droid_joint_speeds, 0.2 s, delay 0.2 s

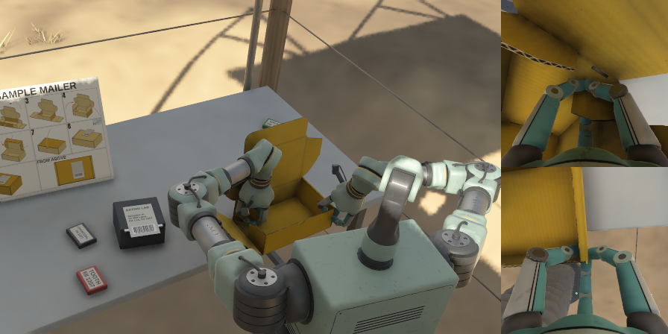R joints 81 53 -91 123 -144 88 -20, 486 -221 46, 36 9 -93, -33 -92 -22, 7, tips 0 -16 142, 7 8 142, -6 7 142. L joints 78 9 -85 76 -139 109 109, 545 -2 17, 3 0 -100, 22 98 0, 0, tips 0 7 146, 4 -2 145, -10 -2 145. Torso joints 306. Base. Camera -678 631 1291, 71 -35 -62, -35 -93 12

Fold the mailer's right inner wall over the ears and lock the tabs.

[0.00, 0.02, 0.00, 0.03, -0.01, 0.00, 0.01, 0.87, 0.000, 0.000, 0.000, 0.000, 0.000, 0.000, 0.000, 0.000, 0.000, 0.02, 0.01, 0.00, 0.06, 0.00, 0.03, 0.04, 1.00, 0.000, 0.094, 0.046, 0.111, -0.066, 0.075, -0.102, -0.059, 0.071, 0.001, 0.000, 0.000, 0.00]
